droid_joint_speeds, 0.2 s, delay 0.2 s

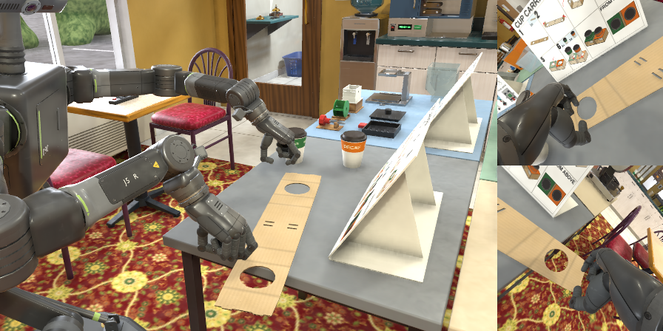R joints 86 65 -80 119 53 -83 77, 494 -295 78, -8 3 -100, 93 -36 -9, 19, tips 17 23 106, 17 71 107, 6 43 74, -10 40 66, -22 39 59. L joints 92 33 -86 79 66 -56 31, 658 129 77, 0 0 -100, -93 36 0, 19, tips 17 -23 106, 17 -71 107, 6 -43 74, -10 -40 66, -21 -39 60. Torso joints 183. Base. Camera 505 -986 566, 5 92 -40, 100 -7 -4

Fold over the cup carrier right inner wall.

[0.06, -0.06, -0.13, 0.01, -0.11, 0.04, 0.13, 0.80, 0.000, 0.000, 0.000, 0.000, 0.000, 0.000, 0.000, 0.000, 0.000, 0.000, 0.000, 0.000, 0.000, 0.000, 0.000, -0.01, 0.00, 0.00, 0.00, 0.00, 0.01, 0.00, 0.80, 0.000, 0.000, 0.000, 0.000, 0.000, 0.000, 0.000, 0.000, 0.000, 0.000, 0.000, 0.000, 0.000, 0.000, 0.000, 0.003, 0.000, 0.000, 0.00]
